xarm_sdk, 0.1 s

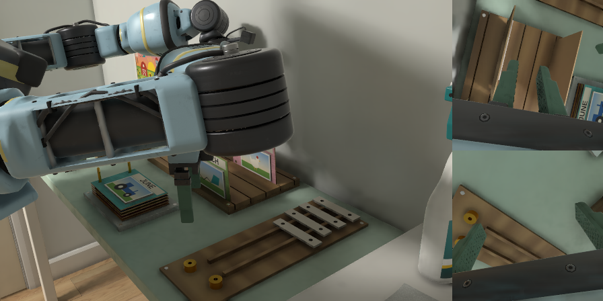R 412 -188 866, 1 1 -100, 62 79 1, 110. L 611 -51 946, -10 -51 -86, -99 -4 14, 24. Base. Camera 40 -853 1278, 52 76 -39, 81 -58 -5
right.set_servo_cartesian([412.2, -188.0, 865.5, 179.3, 0.1, 141.9])
right.set_gripper_position(850)
left.set_servo_cartesian([611.2, -50.8, 945.7, 170.8, -29.7, -82.9])
left.set_gripper_position(183)
base.move(0.0, 0.0, 0.0)

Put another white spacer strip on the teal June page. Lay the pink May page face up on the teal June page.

right.set_servo_cartesian([431.1, -225.7, 863.5, 179.3, 0.1, 151.4])
left.set_servo_cartesian([630.5, -86.8, 934.9, 178.1, -29.6, -88.0])
base.move(-0.1, 0.0, 0.0)
